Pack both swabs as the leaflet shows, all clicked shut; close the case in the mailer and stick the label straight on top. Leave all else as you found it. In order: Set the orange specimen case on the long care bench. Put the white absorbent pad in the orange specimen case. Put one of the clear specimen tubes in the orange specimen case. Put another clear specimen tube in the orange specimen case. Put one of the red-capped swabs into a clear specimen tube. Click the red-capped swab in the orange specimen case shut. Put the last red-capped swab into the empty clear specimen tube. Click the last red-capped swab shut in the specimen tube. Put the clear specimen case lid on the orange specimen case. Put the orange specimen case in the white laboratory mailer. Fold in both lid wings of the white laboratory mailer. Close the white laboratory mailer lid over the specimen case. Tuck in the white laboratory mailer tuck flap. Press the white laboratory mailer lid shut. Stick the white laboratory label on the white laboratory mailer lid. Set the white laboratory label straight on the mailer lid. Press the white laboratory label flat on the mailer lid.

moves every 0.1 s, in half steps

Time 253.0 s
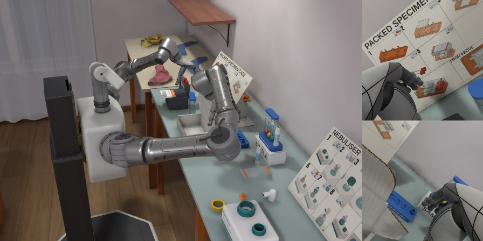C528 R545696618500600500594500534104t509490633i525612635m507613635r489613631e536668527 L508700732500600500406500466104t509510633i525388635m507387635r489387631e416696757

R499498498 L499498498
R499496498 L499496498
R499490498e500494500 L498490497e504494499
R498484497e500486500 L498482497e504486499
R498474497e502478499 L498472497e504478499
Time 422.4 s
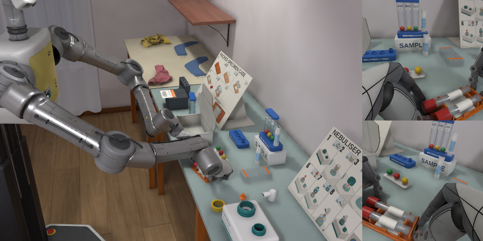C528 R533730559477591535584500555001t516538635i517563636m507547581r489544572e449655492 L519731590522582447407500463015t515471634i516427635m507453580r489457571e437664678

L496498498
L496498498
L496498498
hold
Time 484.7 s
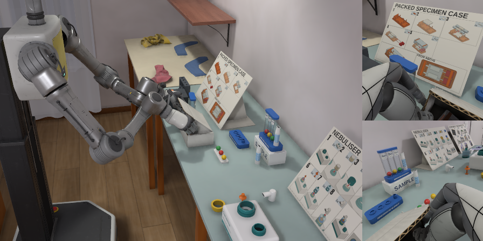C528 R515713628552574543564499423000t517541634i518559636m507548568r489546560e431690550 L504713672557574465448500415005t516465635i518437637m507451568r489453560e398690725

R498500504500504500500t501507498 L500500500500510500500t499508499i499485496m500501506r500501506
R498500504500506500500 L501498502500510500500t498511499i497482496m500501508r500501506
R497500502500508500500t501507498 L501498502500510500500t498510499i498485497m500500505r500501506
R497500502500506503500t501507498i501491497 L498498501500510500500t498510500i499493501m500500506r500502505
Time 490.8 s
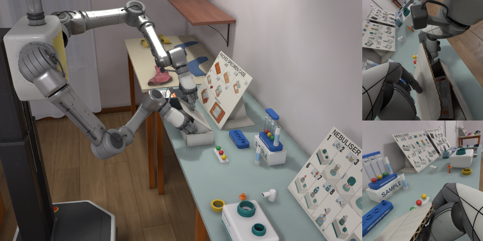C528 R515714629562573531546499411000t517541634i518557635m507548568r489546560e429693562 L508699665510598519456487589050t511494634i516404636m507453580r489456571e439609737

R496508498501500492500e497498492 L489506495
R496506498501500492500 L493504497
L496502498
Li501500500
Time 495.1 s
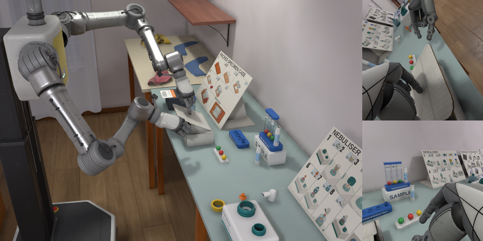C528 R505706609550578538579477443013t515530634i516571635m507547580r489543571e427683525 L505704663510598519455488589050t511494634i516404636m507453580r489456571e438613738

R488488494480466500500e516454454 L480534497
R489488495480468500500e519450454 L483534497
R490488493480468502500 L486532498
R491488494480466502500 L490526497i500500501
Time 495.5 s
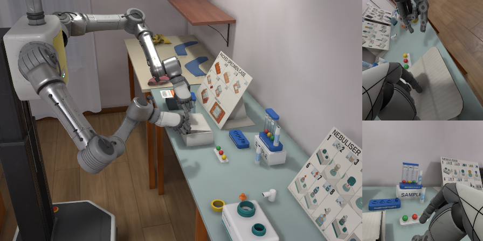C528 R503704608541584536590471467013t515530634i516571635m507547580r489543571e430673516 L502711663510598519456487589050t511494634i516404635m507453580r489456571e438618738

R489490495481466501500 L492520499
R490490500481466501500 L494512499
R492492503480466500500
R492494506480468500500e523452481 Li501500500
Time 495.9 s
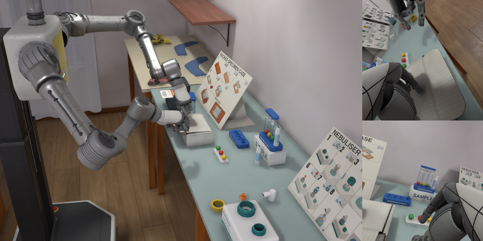C528 R501703608533588533594468491013t515530634i516571635m507547580r489543571e432664509 L502713663510598519456488589050t511494634i516404635m507453580r489456571e437621738

R491496509481468501500
R493496510481466501500
R494496509481466501500
R491496509480466502500
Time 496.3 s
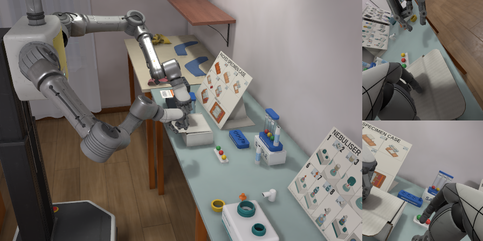C528 R499703609525593526593469521013t515530634i516571635m507547580r489543571e437655507 L502713663510598519456488589050t511494634i516404635m507453580r489456571e437621738

R491494509480468502500 Li501499500
R491494511480468500500
R493496510480466500500e530448503
R493496510481466501500e532444507
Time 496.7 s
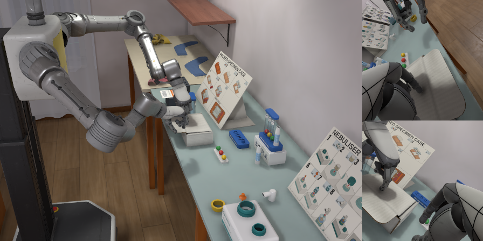C528 R498702611520596517584474547013t515530634i516571635m507547580r489543571e442646506 L502713663510598519456487589050t511494634i516404635m507453580r489456571e437621738

R493496510481468501500
R490496510480468502500
R490496510480468502500
R491496511481468501500
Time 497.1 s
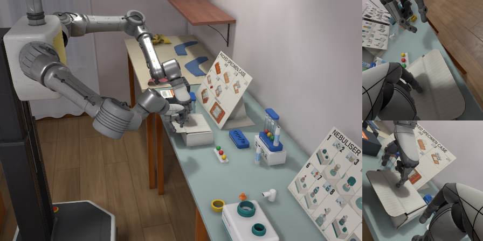C528 R496702613517598507571483568013t515530634i516571635m507547580r489543571e448635508 L502713663510598519456487589050t511494634i516404635m507453580r489456571e437621738

R493498510481468501500
R493498507484474502500
R494496505488482501500
R495496504493490500500
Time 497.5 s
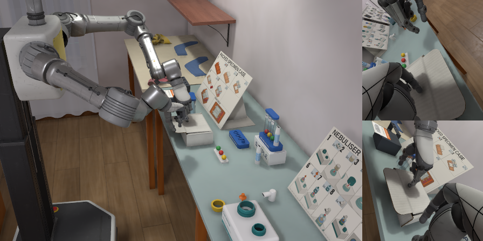C528 R495702614516599500559491581013t515530634i516571635m507547580r489543571e452627511 L502713663510598519456487589050t511494634i516404635m507453580r489456571e437621738

hold
Li501500501
hold
hold
R492502513
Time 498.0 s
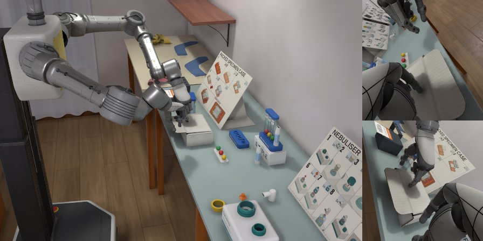C528 R495702614516599499558491581013t515530634i516571635m507547580r489543571e453626512 L502713663510598519456488589050t511494634i517404636m507453580r489456571e437621738

R488508528
R482514550e523524542 Li500500499
R481516566e529528553
R481514576e530532562
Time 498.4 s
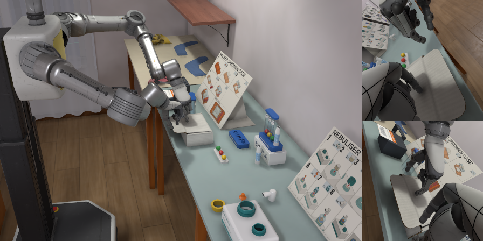C528 R492705625516599499558491581013t515530634i516571635m507547580r489543571e457630519 L502713663510598519456487589050t511494634i517404635m507453580r489456571e437621738

R483514576500498500500e529530568
R488514565497498500500
R491518549494498502500
R493522532490496503500 L497498500
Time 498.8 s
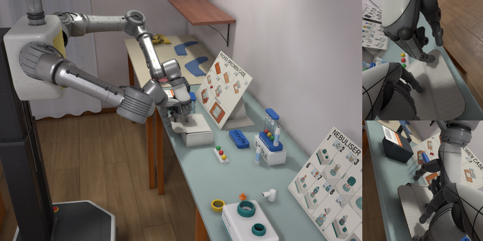C528 R490709637515599496557495582013t515530634i516571635m507547580r489543571e462635532 L502713663510598519456487589051t511494634i517404635m507453580r489456571e437621738

R497526517486494505500 L497496500
R497524507486496505500 L500488500500498500500
R498516501490496503500 L506482498501496502500
R497508500 L520480498501490504500
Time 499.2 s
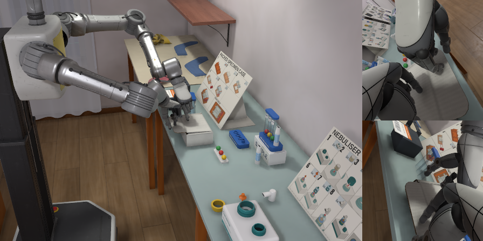C528 R489714639512599488554503584013t515530634i516571635m507547580r489543571e465634539 L503711663509598519454487588050t511494634i517404635m507453580r489456571e438619738

L536482496499482506500
R497502500 L551490495500474507500
L561498496501470509500
L564506496501472509500e531506441
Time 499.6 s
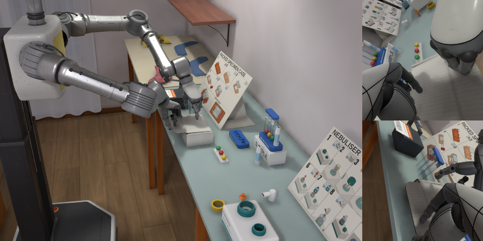C528 R489714639512599488554503584013t515530634i516571635m507547580r489543571e465634539 L514710662499598520439483578050t511494634i517404635m507453580r489456571e442619731

L563510499500474507500e532508435
L556514499500476507500e524520441
L547516501501480504500e519528447
L527524500501486502500e514526458
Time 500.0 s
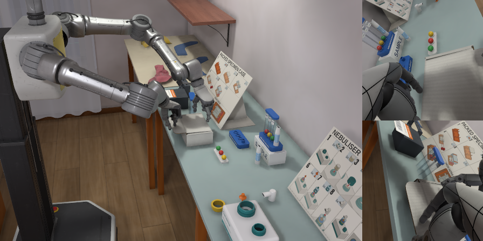C528 R489714638512599488554503584013t515530634i516571635m507547580r489543571e465634539 L525714662490598519429480567050t511494634i517404635m507453580r489456571e447621719

L509522499500494500500e505522476
R497500500 L493520497500498500500
R497500500503500498500 L486514498
R496506498510498493500 L489506498
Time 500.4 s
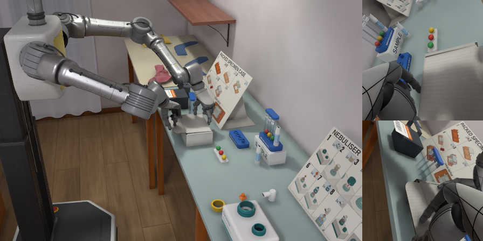C528 R489714639514599490554501584013t515530634i516571635m507547580r489543571e464635539 L524717662490598519428479566051t511494634i516403635m507453580r489456571e448624717

R496512495518494487500 L489502498
R497518492524492482500
R498520494529492479500 L494500499
R498522494531490478500
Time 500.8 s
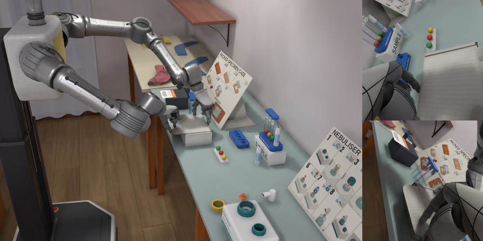C528 R490717638526596508548480585012t515530634i516570635m507547580r489543571e457647530 L524718662490598519428480566051t511494634i516403635m507453580r489456571e448625718

R500524493531486478500 Li500501501
R503526493528482477500i499502501
R506526495525480477500 Li500502501
R509526499525478477500 Li501503500
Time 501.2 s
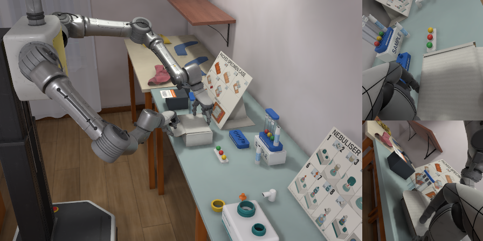C528 R490721638537588531532457584014t515529635i516572636m507547580r489543571e441665521 L524718662490598519428480566051t511494634i515402636m507453580r489456571e448625718

R512524496522476476500
R514524495516472478500 Li503504500
R515520497513472481500i500499500
R516508498512480486500t501503499 L496498498504502502500
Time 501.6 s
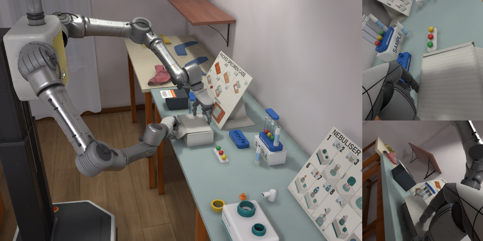C528 R493725638541577548509444582016t515528635i516573636m507547580r489543571e426682523 L524718662490598519427479565051t511494634i514402635m507453580r489456571e448625718

R514494499510488490500 L495496496508504504500i504505501
R511478502t501504499i501498499 L496494495510506507500
R510466503503500498500t501505499 L495494494513508508500i505506501
R512460503504504499500t501506499 L494494492516512508500i505507501
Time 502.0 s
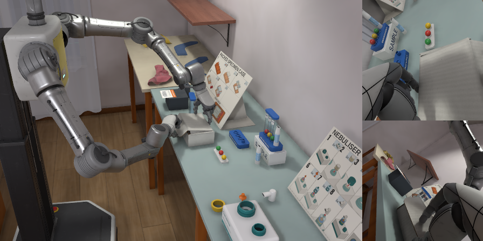C528 R494720638541574553506440580016t515527634i517571635m507547580r489543571e424684524 L525717662487595528430471565051t511494634i515402635m507453580r489456571e449623713

R515462504506504498500t501504499 L494494492516512508500i505507501
R519466506508502497500t501507499i500494499m500500499r500500499 L495494494517514507500i505508501
R522468506509500499500t501510498i500491498m500500496r500500497 L495494494516514506500
R521474505504506502500t501510498 L495496494515514504500i504509501
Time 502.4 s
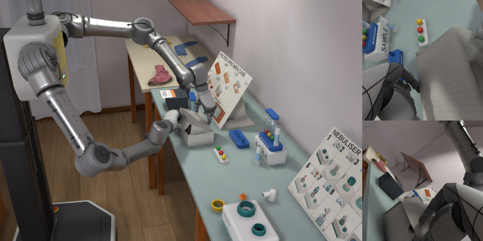C528 R498714639542571556506436576011t515530634i517567634m507547578r489543570e424684524 L525716662485591540437460567050t511494634i517404635m507453580r489456571e452622706

R516478506499512506500t501510498m500500497r500500497 L495496496511512502500
R510482507492518513500t500505499m500500497r500500497 L494496499507510503500
R506486508487522517500t500503500i500501501m500500497r500500497 L494498499504506502500
R506488508481520514500t500502500i500504502m500500497r500500497 L494498499i502504500
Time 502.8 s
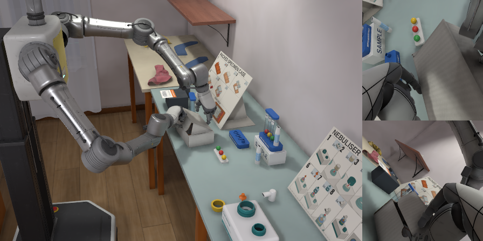C528 R499711640542578547522442578003t516535633i518560633m507547574r489543566e431677522 L526715662487588545440457568049t511494634i518407636m507453580r489456571e452622703

R505490506477510509500t499496501i498511503m499501504r500500505 Li501503500
R506492505474496502500i497514503e591390506 L493498500500502500500i501502500
R507492507470486497500i497515503e588384516 Li501501500
R511492505468480493500i498513502m500500502
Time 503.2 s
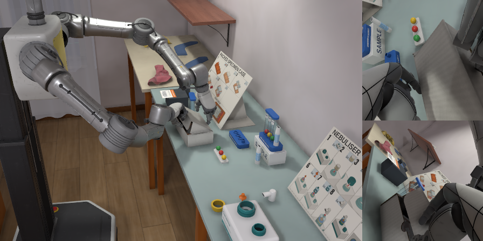C528 R500711641540585533519457588012t515530634i517569635m506548578r489543571e448657522 L526715662487588545440456568049t511494634i517406636m507453580r489456571e452622703

R508492504468476493500i498512502 Li501501500
R508492504468476493500m500499501
R509492506468476493500m500499501 L494498499498500501500i501501501
R512494506467476492500m500499501 Li501501501
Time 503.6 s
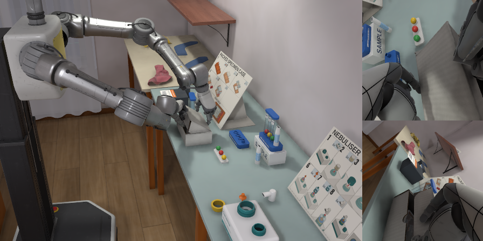C528 R502710641541589521500477597015t515530634i516574636m507548580r489543571e461635529 L526715662487588545440457567050t511494634i517405636m507453580r489456571e452622703

R510496507469476491500i498505500 L494500499497500500500
R509498506472478488500i498504500 Li501501500
R511498505475478489500i498503500 L493500500498500501500
R508498504480482490500i499502500
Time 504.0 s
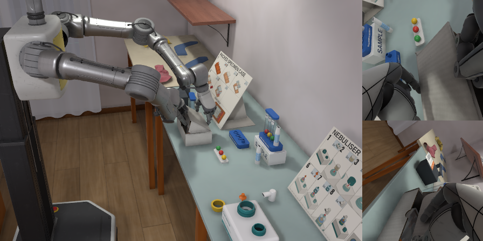C528 R503710642545589513485494599015t515530634i515575636m507547580r489543571e468619540 L525715662487589544440457568050t511494634i516404636m507453580r489456571e452622703

R507498503485488493500i499501500 Li501501500
Ri499500500
Ri500499500
Ri500498500 Li501501500
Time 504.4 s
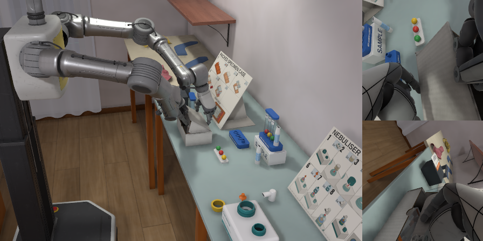C528 R504710642546588510480500598015t515530634i516575636m507547580r489543571e469614545 L525715662486589544440457568050t511494634i516404636m507453580r489456571e452622703

Ri500497500
Ri500497500
R500500500i500497500 L494500499496498501500
R497506500i500497500 L493500500492496499500
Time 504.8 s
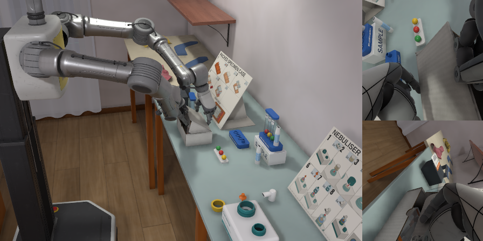C528 R504711642546588510480500598013t515530634i516572636m507547580r489543571e469614545 L525716662486590542439459567050t511494634i516404635m507453580r489456571e452622703

R494512499499498498500i500497500 L493500500489494498500
R492516499i500498499 L491502501486490498500i502500500
R486514498502498499500 L491504501485490496500
R482506498 L491504501485492496500e492508523
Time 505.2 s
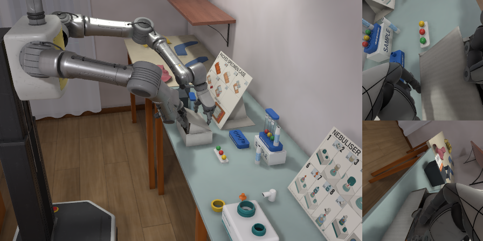C528 R502714641547588510479500598012t515530634i516570635m507547580r489543571e469617544 L525716662486593533434466567052t511496634i517404635m507453580r489456571e451622708

R480490497i500501500 L491504501488494497500e494506516
R482472498 L491504501489494495500t500498500e494508516
R489460498498500501500 L493506500490496497500t500497500i500501500e494514512
R498458501498498504500 L494504502
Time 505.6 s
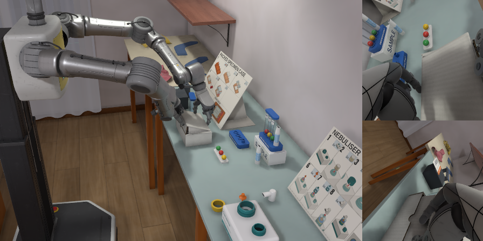C528 R499710640547588510478500598012t515530634i517570635m507547580r489543571e469613543 L524716661487595528431471566052t511496634i517404635m507453580r489456571e450622712

R519466506497498510500
R533480508496498515500 Lt501496500
R540492511496500518500 L496504501496498498500
R537502510496500518500 Li499500500
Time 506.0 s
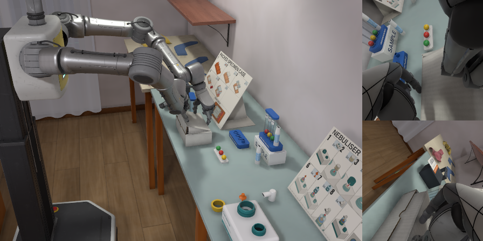C528 R505705642538592509477500597012t515530634i517570635m507547580r489543571e470607548 L524716662486595527431472566052t511496633i517404635m507453580r489456571e450623713

R522514506497500512500 Lt501495501
R507522500499500506500
R496528498
R493530497500500500500 L496502501496498498500t501495501
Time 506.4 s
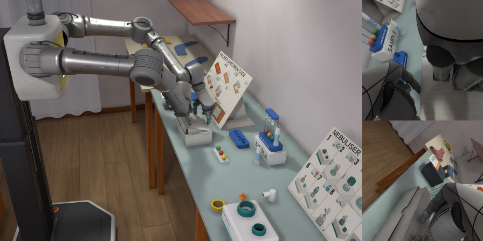C528 R507710642532594508477500597012t515530634i517570635m507547580r489543571e471610551 L524717662487596526430472566048t512492634i516404635m507453580r489456571e449623713

R492530499i500501500 L496500501493496497500
R492528499 L496500501493496497500t500502500
R493522500 L497500502495498496500
R494518499 L496500501495498496500
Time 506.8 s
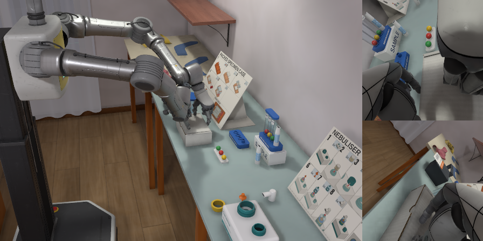C528 R506716642532594507477500597013t515530634i517570635m507547580r489543571e471615551 L524717662488597521428477566049t511493634i516404635m507453580r489456571e448624716

Ri499502501 L496498501t500502499
R497500500 L498494501
R497488500 L503486500
R498478501 L506480501
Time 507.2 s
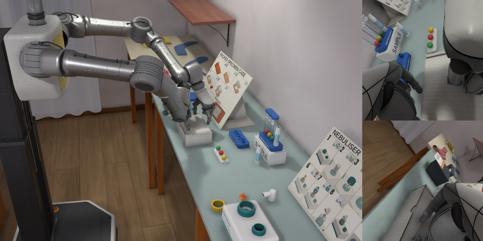C528 R506715642532594507477500597013t515530634i516572636m507547580r489543571e470615551 L525716662489597520428478566050t511494633i516404635m507453580r489456571e448624717

R498474501 L504480502
R497480500i500499500 L502484503
R497488500 L501490502
hold
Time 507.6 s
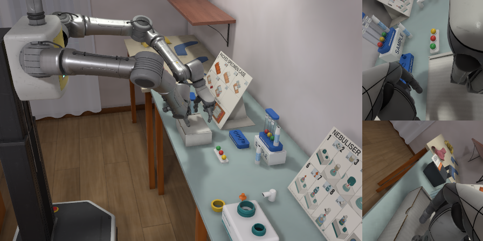C528 R506712642532594507477500597013t515530634i516571636m507547580r489543571e471611551 L526714662488597520428478566050t511494633i516404635m507453580r489456571e448622717

hold
hold
R497490500t500498500i500502500 L497488500t501495500i500504500
R499478498t499494500i500505500 L496476501t501492500i500508500
R500462490t499491500i500509500 L494460502499498498500t502489500i500510500e502472503
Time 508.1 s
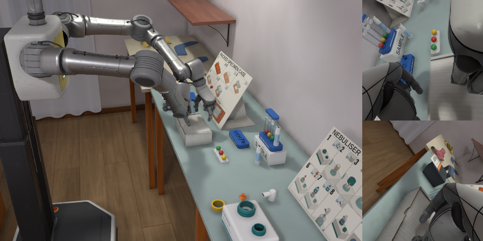C528 R506710642532594507477500597016t515528634i516573636m507547580r489543571e471610551 L526712662489597520428478566044t512490633i516408635m507453580r489456571e448621717

R501448477t498490500i500511500 L490448507498498497500t502489501i500511500e497468517
R507438455t499492499 L479442522495494494500t501490501i500511500e482468547
R513438436 L462446542490488490500t501492500i500511500e466474579
R516440427t500498500 L444452563484482484500t501494500i500510500e442480608
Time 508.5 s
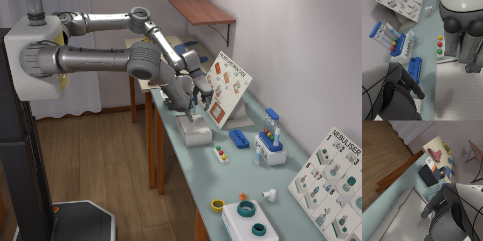C528 R508700635533594508477500597031t513518634i516584636m507547580r489543571e468600543 L523702665492598518425482564027t514479634i516420635m507453580r489456571e444613728

R516444427i500501499 L431456579480478480500t501493500i500505500e418498628
R511458440 L423460585478478479500t499502500i500501500e400524631
R506474461 L422462586478478479500t500497499i501506499m500500498r500500499e387536621
R504484482 L424458587478476479500t500499500i500502500m500501500r500500501e381536605
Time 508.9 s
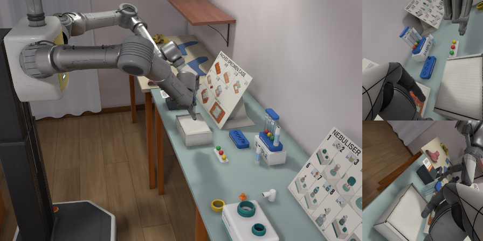C528 R511690621533594508477500597033t513517634i516585635m507547580r489543571e464593534 L508692682507600502414505551019t514475634i517427635m507453580r489456571e423616755

L426462585478476479500t500499500i499500500e378530590
L425476584478476479500t500496499i500503499m499500500r500500499
L425484584479476478500t500499500i499500500m500499500r499500500
L425502584479476478500i500501500r499500500
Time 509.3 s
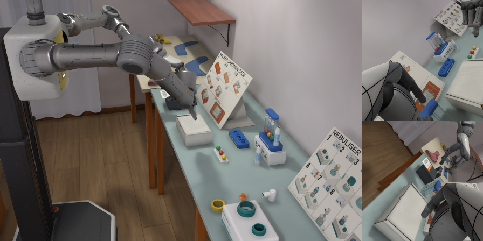C528 R512689621532594507477500597033t513517634i516585635m507547580r489543571e464592534 L494685699524597490409526533014t515471633i517430635m506453579r489456571e396623772

L425520581478476476500t500496500i500503500m500500499r500500499
L428532579479476478500t500492498i501508498m500500496r501500497
L430538577480478480500t500500501i500499500m500500501r501500500e365576508
L431540575480478480500t499502501m500500502r500500502e361588492
